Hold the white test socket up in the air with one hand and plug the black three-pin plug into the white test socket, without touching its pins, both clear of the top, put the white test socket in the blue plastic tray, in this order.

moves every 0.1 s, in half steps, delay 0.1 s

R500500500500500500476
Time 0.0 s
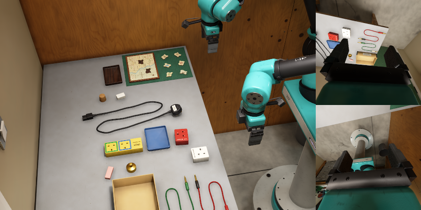C546 R541771594500600499484501599094 L565770473500600500516500401094

R494504497 L500502502500504498500
R489512490500500498500 L497506504501510496500
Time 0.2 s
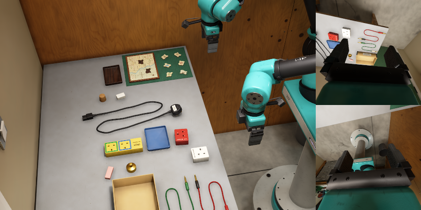C546 R541771594500600499484501599086 L565770473500600500516500401094

R471532477501498494500 L492514511501524492500
R451554462502496490500 L489524519501544484500
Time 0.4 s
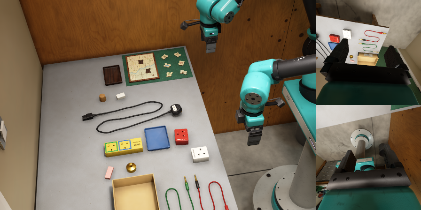C546 R539772593502600500484501599070 L564771474502600500510500401094

R435572449504494488500 L486530524497558477500
R429576446504494488500 L486532524496562477500
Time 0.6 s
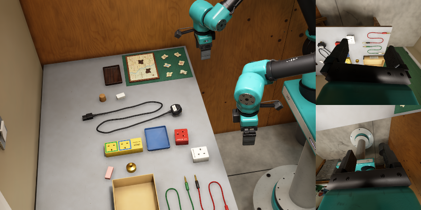C546 R533779588506600501482501598070 L563774476510600499491500400094

R428578444502496488500 L482534524494564477500
R426580444502496488500 L482536524490566476500
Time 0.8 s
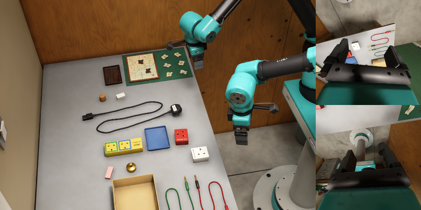C546 R525788582511599502480500598070 L562777479517598494467500405094

R428582444504494488500 L482536522485566477500
R428590444504494486500 L480534521485566479500
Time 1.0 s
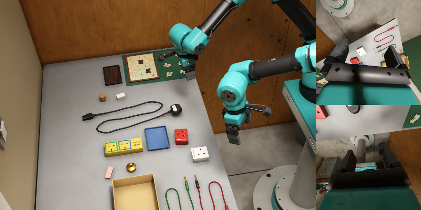C546 R517796576515599503479500598070 L560781481523596484445500417094

R431604449504494488500 L480534523482564483500
R437626452504496490500 L478534521480566485500
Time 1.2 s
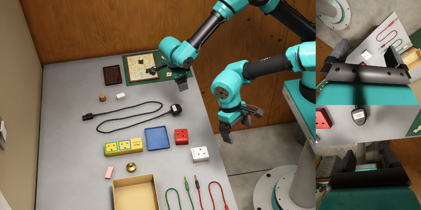C546 R511804572519598505477500597070 L558784483525594476430500428094

R457612465503498494500 L477532521478566488500
R478572482501498496500 L475532520477564490500
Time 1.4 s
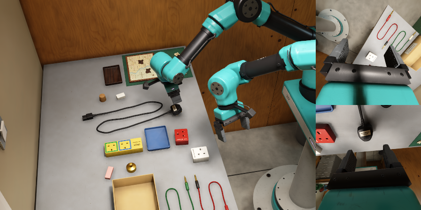C546 R503821565524597507475500597070 L555788486521589460411500454094

R491532494 L474532522477566494500
R498512500 L474534522476566498500
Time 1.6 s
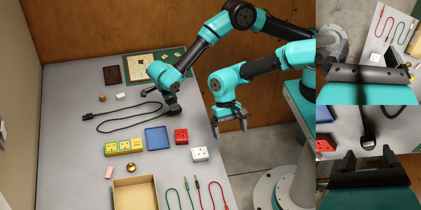C546 R501827564525596507474500597070 L552792488513584448403500477094

L474532524474566500500
R500500500 L470532526473566504500
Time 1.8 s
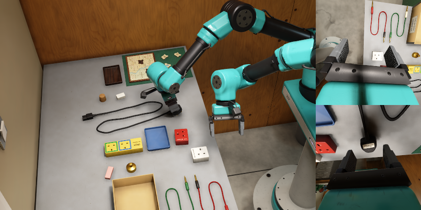C546 R501827564525597507474500597070 L549795491499579438400500502094

L468532525477566506500
L470532526478566509500
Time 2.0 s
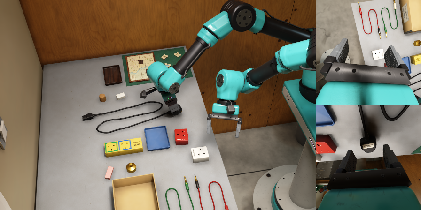C546 R501827564525597507474500597070 L546799494482572433404500527094

L469532528478566513500
L469532530479566517500
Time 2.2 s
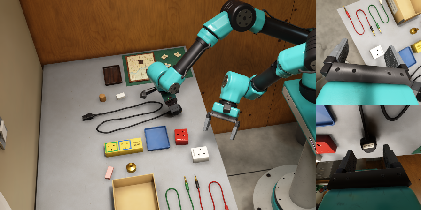C546 R501827564525597507474500597070 L543802497463566434413501550094

L469536530483564518500
L471542528485562518500
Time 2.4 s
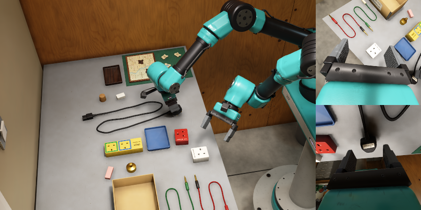C546 R501827564525597507474500597070 L540805499448560439424501565094

L473556528487560518500
L476580527491554519500
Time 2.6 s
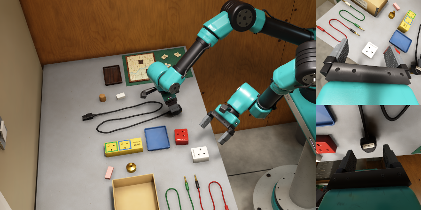C546 R501827564525597507474500597070 L536811504428551453446501584094

L482584522496542515500
L490562511498524510500
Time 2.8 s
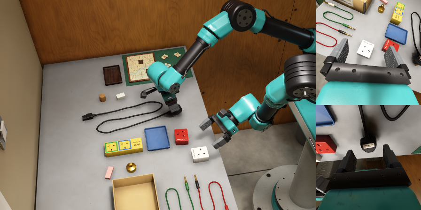C546 R501827564525597507474500597070 L534820507417545466463501593094

L496532501501510504500
L498514500502504502500
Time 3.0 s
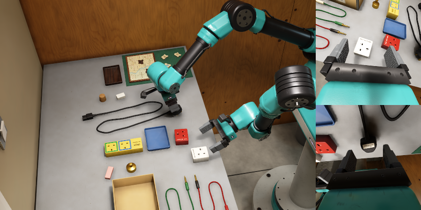C546 R501827564525597507474500597070 L533825508414543472469501595094

hold
hold
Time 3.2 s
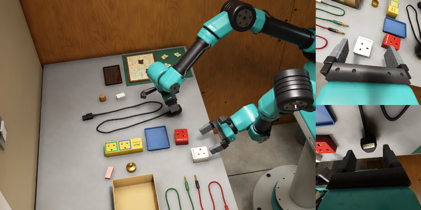C546 R501827564525597507474500597070 L533826508413542473470500595094

hold
R504508503 L498504498
R508520503500500502500 L496512497
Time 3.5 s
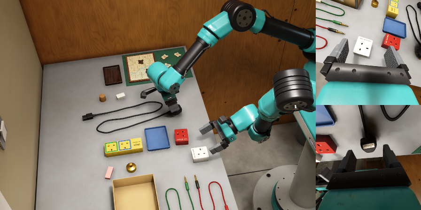C546 R501827564525597507474500597070 L533826508413542473470500595094

R514538504 L494528497
R517548505499500504500 L492542497
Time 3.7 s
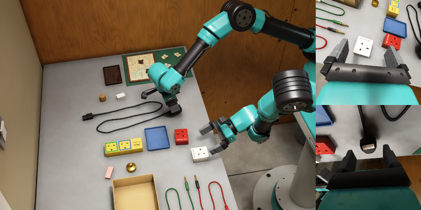C546 R501829564525597507474500597070 L533827508413542473470500595094

R515542504 L489548494
R510526504 L491548494
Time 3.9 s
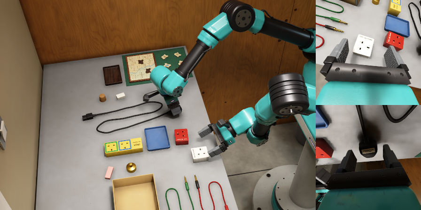C546 R504835565523597507474500597070 L532832507413542473470500595094

R504512501 L492534497
L496518497
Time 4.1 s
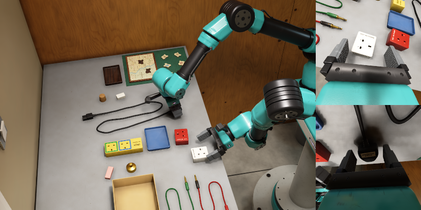C546 R505838565523597507474499597070 L531837507413542473470500595094

R500500500
L500502500
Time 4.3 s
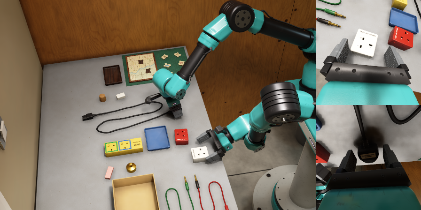C546 R505838565523597507474499597070 L530839507413542473470500595094

hold
hold
R500500500500500500460 L500500500500498500460
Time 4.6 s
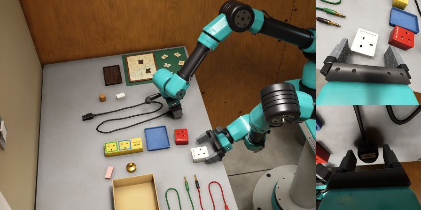C546 R505838565523597507474500597070 L530839507413542473470500595094

R500500500500500500460 L500500500500498500460
R500500500500500500460 L500500500500500500460
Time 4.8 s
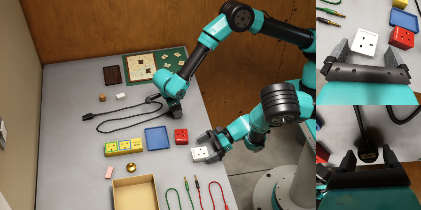C546 R505838565523597507474500597070 L530839507414542473470500595092

R500500500500500500460 L500500500500500500460
R500500500500500500460 L500500500500500500460
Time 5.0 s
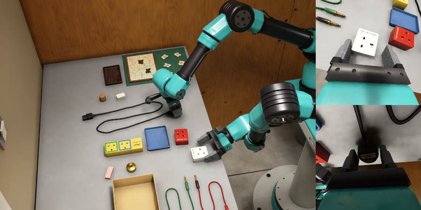C546 R505838565523597507474500597052 L530839507414542472470500595074

R500500500500500500490 L500500500500500500460
R500500500500500500490 L500500500500500500460
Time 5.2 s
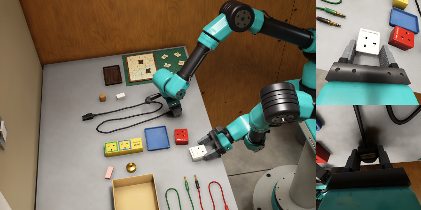C546 R505838565523597507474499597046 L530839507414542472470500595056

R500500500500500500490 L500500500500500500490
L500500500500500500490
